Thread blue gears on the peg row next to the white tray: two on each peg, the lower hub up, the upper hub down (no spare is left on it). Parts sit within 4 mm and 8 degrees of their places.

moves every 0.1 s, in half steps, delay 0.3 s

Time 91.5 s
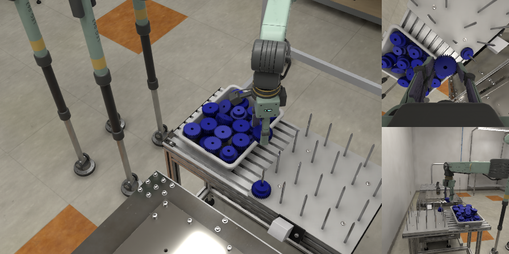C549 R529713426502600501504501400050e540652512

R502502472
R502502487498500501500
hold
hold
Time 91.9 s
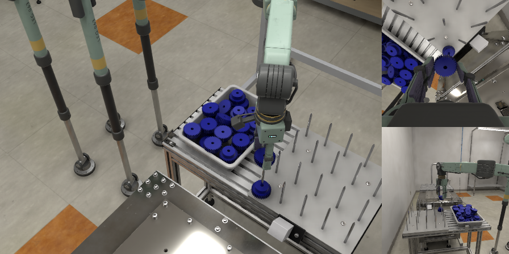C549 R529713412501600501505501400050e536652501

R500500500
hold
hold
hold
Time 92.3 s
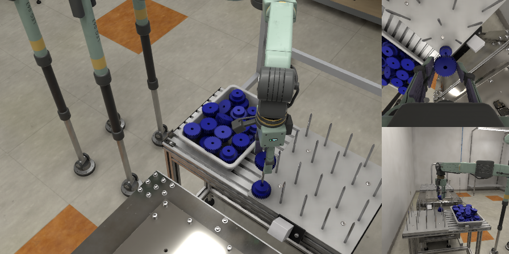C549 R529714410500600500505500400050e536653501

R500508500500498500500
R500518500
R500524500
R499522498
R499522498
R500526500
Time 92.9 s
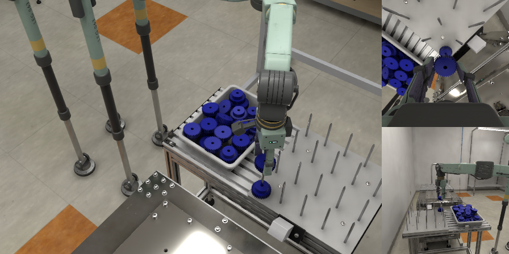C549 R529717410500600500506500400050e536654500

R501542502
R501556502
R500558500498500501500
R500550500
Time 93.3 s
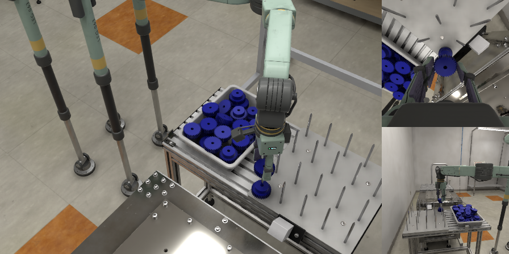C549 R529723410500600500506500400050e536657500

R500534500
R500520500
R500510500
hold
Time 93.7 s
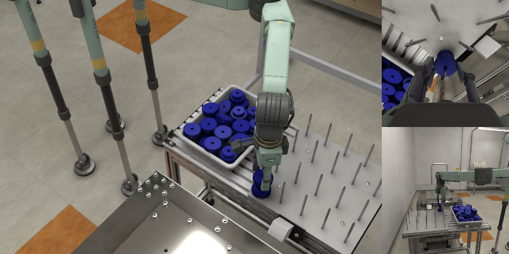C549 R529734410500600500506500400050e536663500

hold
R500502500500500500511
hold
hold
hold
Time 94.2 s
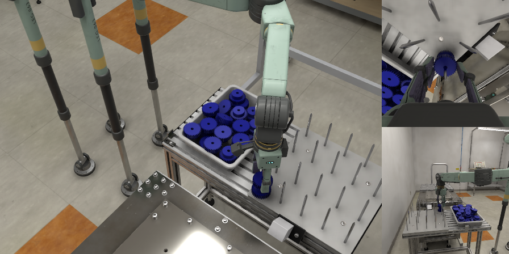C549 R529735410500600500506500400050e536663500

R500490500
R500474500
R501450502
R502424508
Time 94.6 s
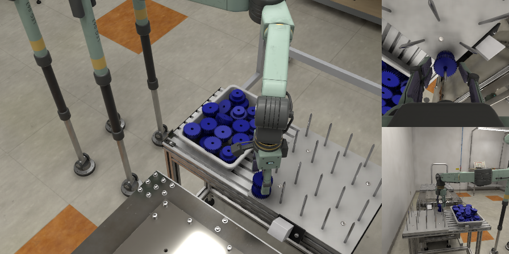C549 R529735410500600500506500400061e536663500

R506428532e512472530
R514456569501498502500
R521488598
R522502608501500504500
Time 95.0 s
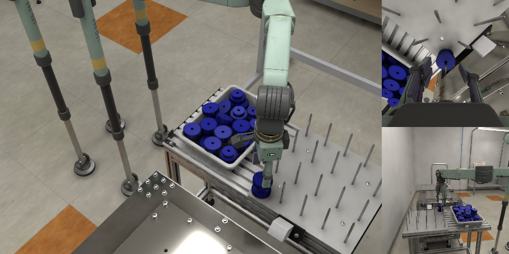C549 R529723412500600499506499400061e537657504

R521508611501500504484
R521510611
R523510612503498503500
R522510610
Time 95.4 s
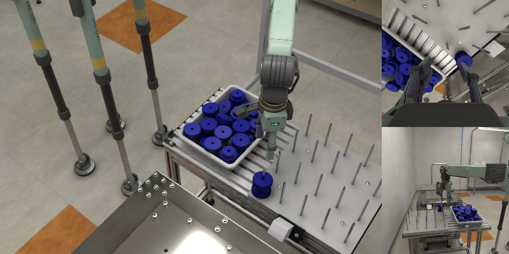C549 R533719432499600499506499400061e542656525

R521510611501500504500
R519510605501500504500
R516508585
R511506562
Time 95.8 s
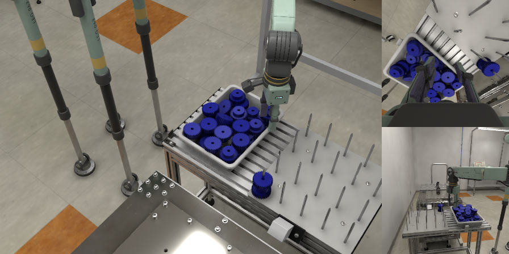C549 R538721455498600500507500400045e542656549

R506504538
R504502520501500502500
R503502510
hold
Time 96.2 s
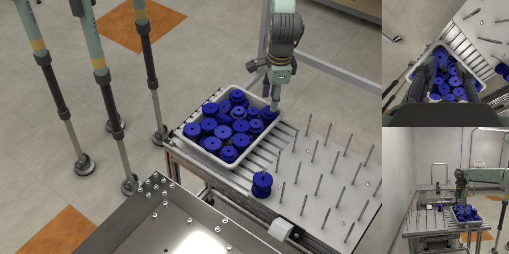C549 R541723471497600499507500400045e539657562

hold
hold
hold
hold
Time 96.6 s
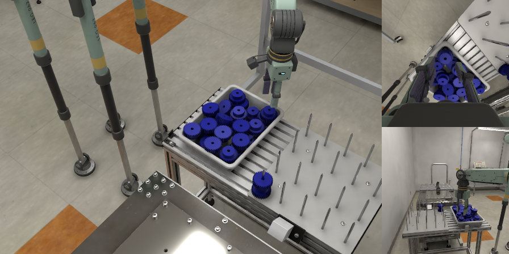C549 R542723473496600500507500400045e538657563

R500516500
R498534501
R496550499
R497552499e501532496
R497544499
R498528501
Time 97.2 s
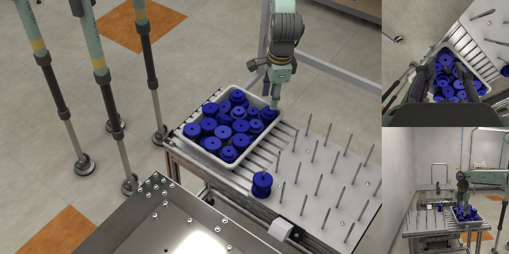C549 R541728473496600500507500400045e538660563

R500512500
R500506500
hold
R500500500500498500460
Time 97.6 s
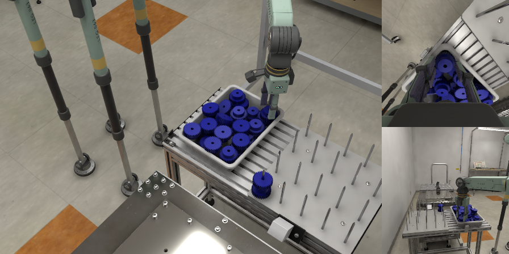C549 R541736473496600500507500400045e538664563

R500500500500498500460
R500500500500500500460
R500500500500500500460
hold
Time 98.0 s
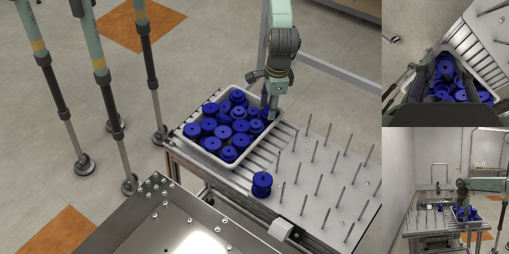C549 R541736473496600500508500400043e538664563

hold
hold
hold
hold
